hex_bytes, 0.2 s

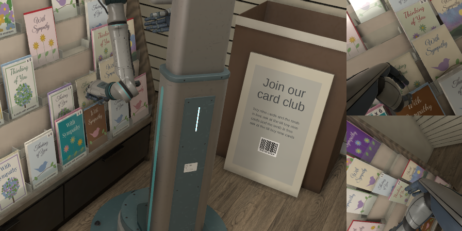R -34 520 1760, -94 14 -32, -21 48 85, 93, tips 15 -10 122, 21 103 119, 4 105 123, -13 105 119, -28 101 98. L -212 826 1651, -23 87 43, 78 43 -45, 21, tips 15 -30 122, 24 -65 123, 6 -65 123, -9 -32 78, -19 -32 70. Camera 1307, 5 46 88, 99 -10 0

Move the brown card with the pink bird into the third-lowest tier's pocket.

8008008008008008000008008008008008008008008008008008008008008008007F27F98AD7F980B81BC62800800800800800800800800800800800800800800800
